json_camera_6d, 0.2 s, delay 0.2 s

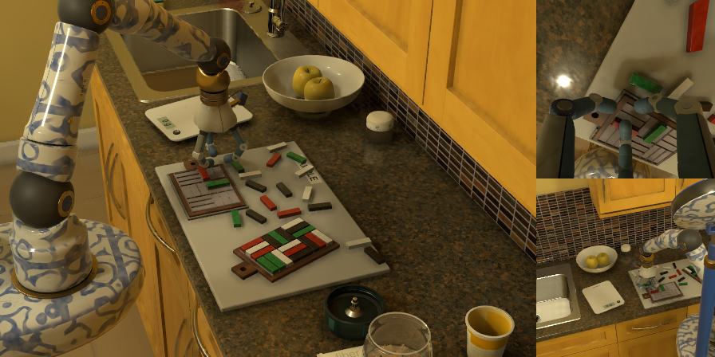R -111 -38 1940, 0 84 54, 39 50 -78, 28, tips 0 -22 133, 19 11 133, -19 11 133. Base. Camera 1056, -1 -84 -54
{"arm": {"position": [-0.111, -0.038, 1.940], "rotation": [0.922, -0.212, 0.323, 0.386, 0.495, -0.778], "gripper": 0.028, "thumb": [0.000, -0.022, 0.133], "index": [0.019, 0.011, 0.133], "middle": [-0.019, 0.011, 0.133]}, "base": [0.000, 0.000, 0.000]}

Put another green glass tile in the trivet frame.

{"arm": {"position": [-0.071, -0.051, 1.961], "rotation": [0.896, -0.245, 0.370, 0.444, 0.479, -0.757], "gripper": 0.028, "thumb": [0.000, -0.022, 0.133], "index": [0.019, 0.011, 0.133], "middle": [-0.019, 0.011, 0.133]}, "base": [0.000, 0.000, 0.000]}
